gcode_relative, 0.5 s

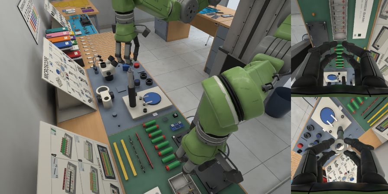R 480 -109 289, -1 0 -100, 72 69 -1, 22, tips 19 -19 146, 18 19 146, -18 18 146, -18 -19 146. L 460 321 198, 0 0 -100, 100 -7 0, 10, tips 19 13 146, 18 -13 146, -18 -13 146, -18 13 147. Base. Camera 649 419 614, -30 -65 -70, -91 42 0

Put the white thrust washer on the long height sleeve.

T1 G91 G1 X-0.3 Y2.6 Z-15.6 A0.1 B-0.3 C0.6 S6.8
T2 G91 G1 X-0.2 Y-0.3 Z0.2
